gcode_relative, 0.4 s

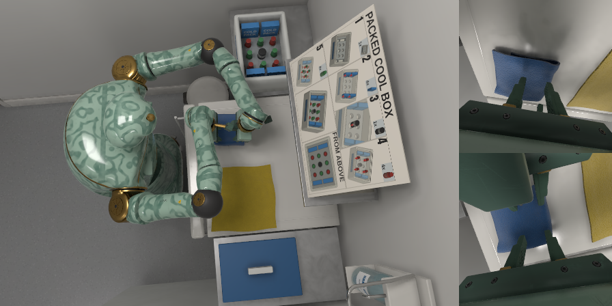R 443 28 62, 27 -1 -96, -2 -100 0, 36. L 512 27 62, -26 2 -97, -4 -100 -1, 36. Base. Camera 470 -307 1277, 1 21 -98, 100 -5 0

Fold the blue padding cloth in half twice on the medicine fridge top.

T1 G91 G1 X1.2 Y54.7 Z-1.7
T2 G91 G1 X1.5 Y55.3 Z-1.7 A0.0 B-0.1 C0.2 S36.5
